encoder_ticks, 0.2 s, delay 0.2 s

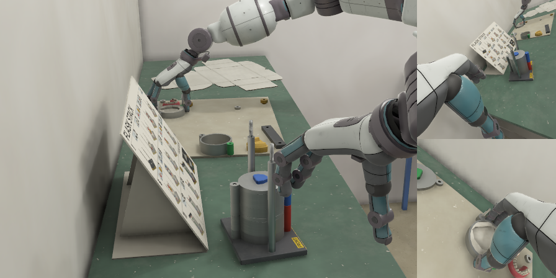R joints 121 68 -116 67 112 -35 -18, 806 -672 30, 0 -1 -100, 99 13 0, 83, tips 21 7 153, 30 111 155, 5 109 154. L joints 82 99 -52 107 134 -60 -46, 551 501 262, 3 -23 -97, -66 73 -19, 119, tips 22 14 152, 30 -130 154, 6 -130 154. Torso joints 450. Base. Camera 734 1163 620, -3 -93 -36, -100 4 -4
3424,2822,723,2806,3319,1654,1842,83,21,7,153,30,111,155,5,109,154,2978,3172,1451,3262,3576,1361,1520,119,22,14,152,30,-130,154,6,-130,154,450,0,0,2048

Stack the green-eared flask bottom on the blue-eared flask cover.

3453,2834,734,2821,3291,1620,1864,68,23,42,149,29,88,154,6,96,153,2978,3173,1451,3262,3577,1361,1519,119,22,14,152,30,-130,154,6,-130,154,450,0,0,2048
